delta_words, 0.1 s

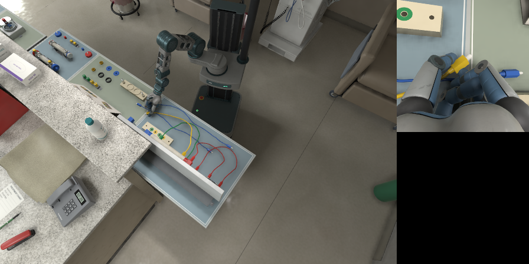R -398 1457 830, -46 74 -49, -32 37 87, 10, tips 0 -29 165, -16 0 125, 0 0 145, 23 0 95. Base. Camera 2247, -3 91 41, 100 3 0

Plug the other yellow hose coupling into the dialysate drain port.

R up 3 away 1 tipaway 0 close 9t500535484i496500496m500483486r501500503 B500500500
